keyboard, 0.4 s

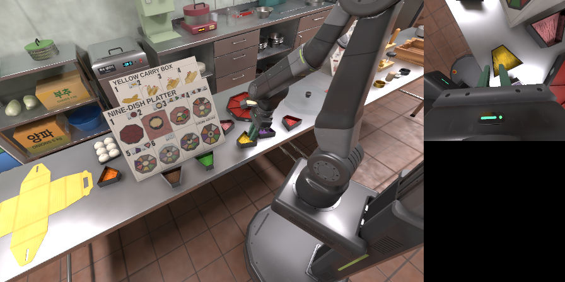R 128 596 591, -29 96 -4, -15 0 99, 20. Base. Camera 670, -5 72 69, 100 7 0

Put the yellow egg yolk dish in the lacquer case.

> d1 f16 s1 q1
